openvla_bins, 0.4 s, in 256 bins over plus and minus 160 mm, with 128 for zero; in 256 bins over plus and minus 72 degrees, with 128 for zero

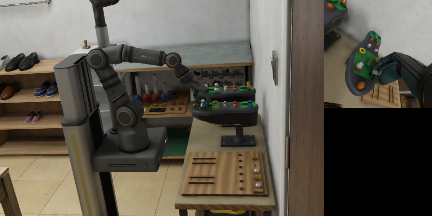R 165 -14 1575, 10 92 38, 88 10 -46, 11, tips 13 27 104, 21 51 105, 5 51 106. Base. Camera 790, -11 -92 -38

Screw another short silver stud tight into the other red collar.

128 128 128 135 198 157 0 128 126 129 128 130 128 128 130 129 128 128 128
